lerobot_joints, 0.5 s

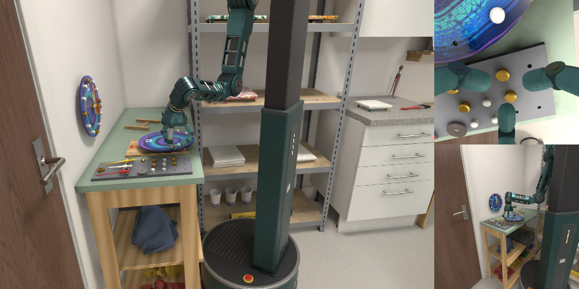R joints -84 9 94 -41 -101 -97, 185 338 922, 0 0 -100, -99 14 0, 34, tips 0 -25 136, 22 13 137, -22 13 137. Torso joints 826. Base. Camera -448 1109 1330, 47 -80 -38, -86 -50 0
{"j1.pos": -84.1, "j2.pos": 8.8, "j3.pos": 94.0, "j4.pos": -40.7, "j5.pos": -101.2, "j6.pos": -96.7, "grip.pos": 23, "thumb_x.pos": 0.0, "thumb_y.pos": -25.4, "thumb_z.pos": 136.2, "index_x.pos": 22.1, "index_y.pos": 12.8, "index_z.pos": 136.7, "middle_x.pos": -21.9, "middle_y.pos": 12.7, "middle_z.pos": 136.6, "t1.pos": 826.2, "forward.pos": 0.0, "left.pos": 0.0, "turn_left.pos": 0.0}

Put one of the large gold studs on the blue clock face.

{"j1.pos": -88.7, "j2.pos": 14.2, "j3.pos": 78.2, "j4.pos": -39.9, "j5.pos": -89.0, "j6.pos": -94.6, "grip.pos": 23, "thumb_x.pos": 0.0, "thumb_y.pos": -24.7, "thumb_z.pos": 136.0, "index_x.pos": 21.3, "index_y.pos": 12.3, "index_z.pos": 136.3, "middle_x.pos": -22.2, "middle_y.pos": 12.6, "middle_z.pos": 136.5, "t1.pos": 826.2, "forward.pos": 0.1, "left.pos": 0.0, "turn_left.pos": 0.0}
